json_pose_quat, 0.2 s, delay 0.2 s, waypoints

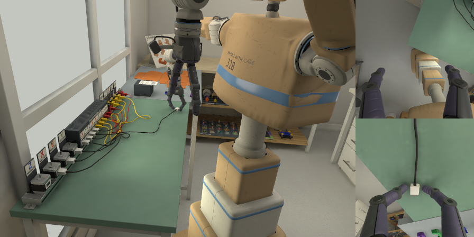R 91 -563 16, -14 -11 -98, 61 -79 0, 31, tips 0 -24 146, 0 24 146. L 377 161 363, 0 0 -100, 0 -100 0, 126, tips 0 75 146, 0 -74 147. Base. Camera 622 712 583, -36 -84 -42, -93 37 5
{"right": {"position": [0.091, -0.563, 0.016], "rotation": [0.028, 0.943, 0.322, -0.084], "gripper": 0.031, "thumb": [0.000, -0.024, 0.146], "index": [0.000, 0.024, 0.146]}, "left": {"position": [0.377, 0.161, 0.363], "rotation": [0.000, -1.000, 0.000, 0.001], "gripper": 0.126, "thumb": [0.000, 0.075, 0.146], "index": [0.000, -0.074, 0.147]}, "base": [0.000, 0.000, 0.000]}

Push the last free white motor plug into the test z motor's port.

{"right": {"position": [0.089, -0.561, 0.014], "rotation": [0.026, 0.943, 0.322, -0.078], "gripper": 0.007, "thumb": [0.000, -0.016, 0.146], "index": [0.000, 0.017, 0.147]}, "left": {"rotation": [0.000, -1.000, 0.000, 0.000]}}
